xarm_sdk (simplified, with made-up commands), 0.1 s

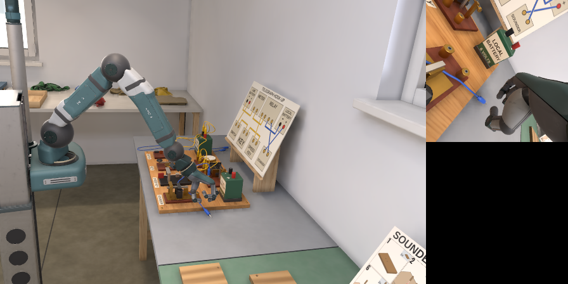R 557 -268 55, -1 -30 -95, 99 -12 3, 11, tips 18 28 106, 18 66 108, 6 43 74. Base. Camera 38 -1443 755, 39 86 -33, 92 -39 7
arm.set_servo_cartesian([557.4, -267.9, 54.8, 178.5, 17.4, 82.5])
arm.set_gripper_position(100)
arm.move_thumb(17.5, 28.3, 106.3)
arm.move_index(17.6, 66.0, 107.8)
arm.move_middle(6.1, 43.2, 73.9)
base.move(0.0, 0.0, 0.0)

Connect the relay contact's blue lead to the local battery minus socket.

arm.set_servo_cartesian([555.5, -272.0, 51.7, 178.5, 17.5, 82.2])
arm.move_thumb(17.0, 27.8, 106.4)
arm.move_index(17.5, 65.7, 107.6)
arm.move_middle(6.1, 43.3, 74.1)
